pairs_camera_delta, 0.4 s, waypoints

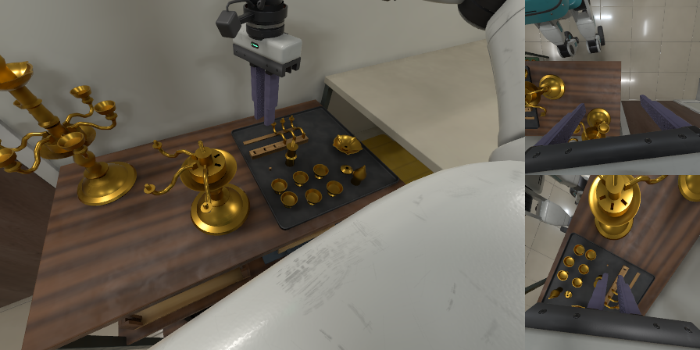R 4 -136 481, 0 63 77, -69 -56 46, 22. L -422 9 187, 0 62 78, -85 42 -33, 128. Base. Head -32 52. Camera 476, 0 -62 -78

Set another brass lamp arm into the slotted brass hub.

R: position x=+41 y=-11 z=+96 rotation rx=+0.6 ry=-31.1 rz=-39.0 | L: position x=+0 y=+0 z=+0 rotation rx=-0.1 ry=+0.0 rz=+0.0 | base forward=+0 left=+0 turn_left=+0.0 | head pan=+0.1 tilt=+0.0
